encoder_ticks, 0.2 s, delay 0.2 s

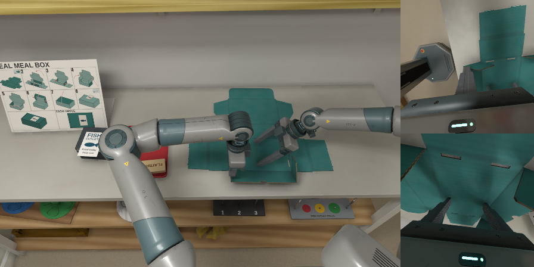R joints 109 27 -125 97 -44 33 -50, 623 -3 19, 1 60 -80, -100 1 0, 99. L joints 100 34 -89 119 -79 92 -5, 494 118 83, -2 0 -100, 100 -1 -2, 0. Torso joints 611. Base. Camera -6 218 972, 61 1 -80, 0 -100 -1
3286,2350,621,3153,1548,2423,1482,99,3180,2432,1030,3401,1146,3090,1990,0,611,0,0,2048

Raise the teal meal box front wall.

3277,2339,610,3153,1538,2410,1486,100,3175,2410,1032,3272,1128,3104,1886,0,609,0,0,2048
